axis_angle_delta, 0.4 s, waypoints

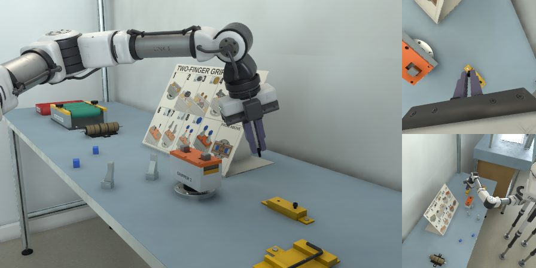R 803 -27 927, 31 -1 -95, 85 -43 29, 8. Base. Camera 263 -594 1141, 55 80 -24, 82 -57 0

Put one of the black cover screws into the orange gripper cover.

position: -2.4 6.2 1.8; rotation: -0.21 0.17 0.96 28.8; gripper: 0.0
base: 0.0 0.0 0.0
